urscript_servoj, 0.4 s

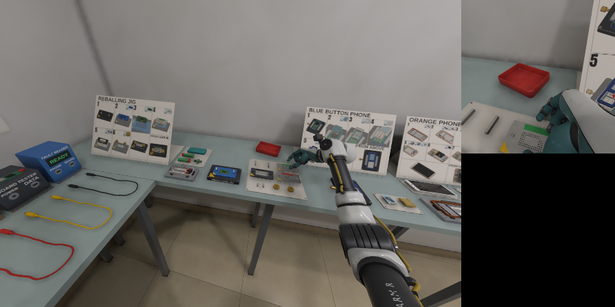R joints 57 46 64 60 -72 22, 653 -521 37, 28 56 -78, 89 -45 0, 30, tips 15 16 124, 15 78 125, 7 44 74, -10 40 66, -21 39 59. Torso joints 202. Base. Camera 170 -34 461, 80 -29 -53, -31 -95 5
servoj([1.0021, 0.7966, 1.1109, 1.0464, -1.2592, 0.3797])
rq_move(176)
set_thumb([0.015, 0.016, 0.124])
set_index([0.015, 0.078, 0.125])
set_middle([0.007, 0.044, 0.074])
set_ring([-0.010, 0.040, 0.066])
set_little([-0.021, 0.039, 0.059])
set_torso([0.202])
set_base([0.000, 0.000, 0.0000])

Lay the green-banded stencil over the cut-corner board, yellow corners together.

servoj([0.9841, 0.7980, 1.1258, 1.0488, -1.2505, 0.3880])
rq_move(177)
set_index([0.015, 0.077, 0.125])
